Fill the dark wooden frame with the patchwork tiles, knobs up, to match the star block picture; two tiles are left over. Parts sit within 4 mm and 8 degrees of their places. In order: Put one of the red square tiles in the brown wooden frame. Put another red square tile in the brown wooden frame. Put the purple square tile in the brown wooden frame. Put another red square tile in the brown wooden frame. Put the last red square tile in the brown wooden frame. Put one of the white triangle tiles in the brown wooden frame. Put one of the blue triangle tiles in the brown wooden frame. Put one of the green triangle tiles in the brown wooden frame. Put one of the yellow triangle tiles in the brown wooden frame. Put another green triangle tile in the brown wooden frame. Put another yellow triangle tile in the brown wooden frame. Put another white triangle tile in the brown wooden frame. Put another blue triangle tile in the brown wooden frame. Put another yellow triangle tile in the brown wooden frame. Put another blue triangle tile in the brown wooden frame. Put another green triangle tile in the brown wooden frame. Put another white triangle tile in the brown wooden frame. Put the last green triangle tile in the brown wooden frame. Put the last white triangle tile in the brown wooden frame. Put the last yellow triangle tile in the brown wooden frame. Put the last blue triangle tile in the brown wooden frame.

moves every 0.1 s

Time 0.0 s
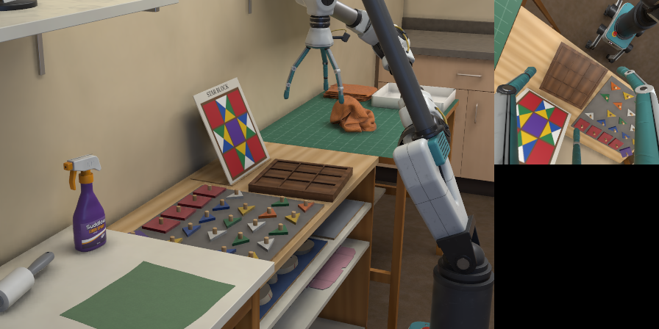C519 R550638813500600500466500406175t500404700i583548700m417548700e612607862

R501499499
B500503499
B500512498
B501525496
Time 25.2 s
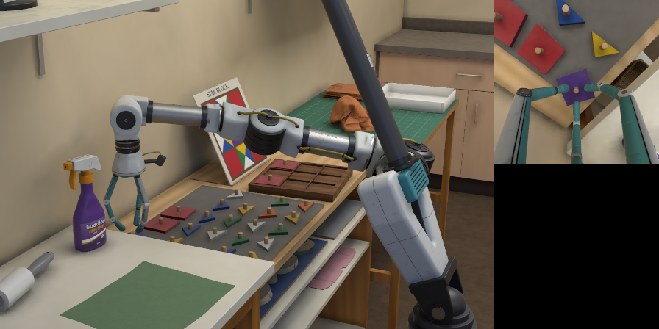C519 R425698701500600501475501403035t500476699i521512700m479512699e511640722

hold
hold
hold
R503506501t500505500i494497500m504498501
R504512502500501500500t500511500i490494500m509495501
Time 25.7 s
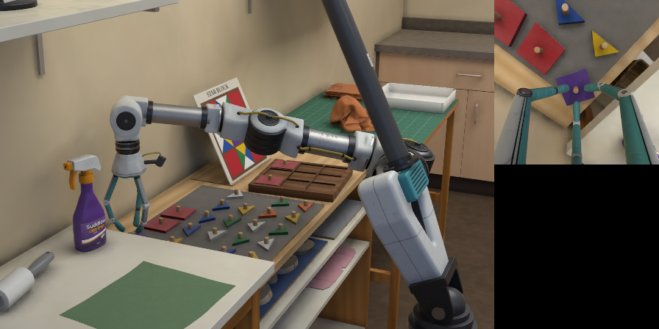C519 R425698701500600501475501403034t500477699i520512700m480512699e511640723

R504515502t500512500i489494500m510494500
R503513501499501500500t500501500i497499499m502499499
Rt500505498i492495497m508496497
Rt500510496i487492494m513492495
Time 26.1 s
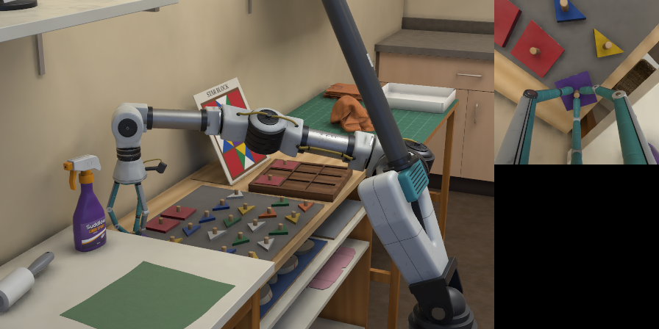C519 R425703701500600500474500403016t500485699i511507699m487507699e511641726

Rt500516495i482489493m518489493
hold
Rm515491494
hold
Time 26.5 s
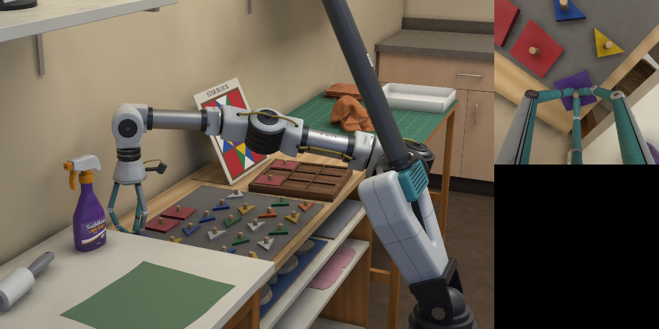C519 R425703701500600500474500403007t500490698i507504698m491505698e511641727

hold
R503490499
R504479501
R510467506
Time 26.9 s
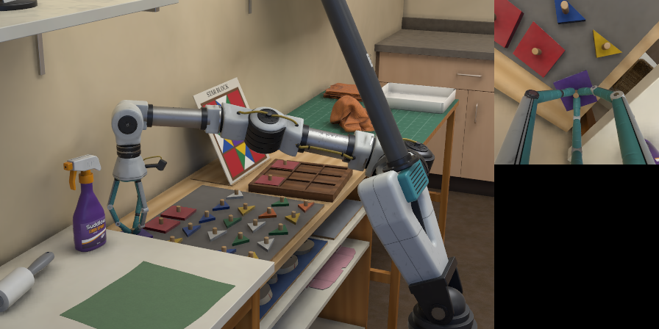C519 R425699702500600500474500403007t500490698i507504698m491505698e511640726

R517462515t500509497i488494495m513492495e511472522
R529468527500498500500t500507498i490495497m510493496e518464550
R539478537500497500500
R548489544500495500500t500509497i489494495m512492495
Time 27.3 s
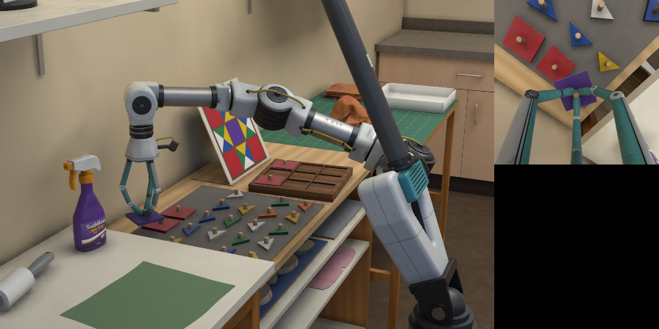C519 R434690710500600500476500403007t500489698i507504699m491505698e517629740

R551495548500494500500t500511496i487493494m514492494
R553497549500492499500t500512496i485492493m516491493
R553498549500491499500i486492494
R553499549499491499500
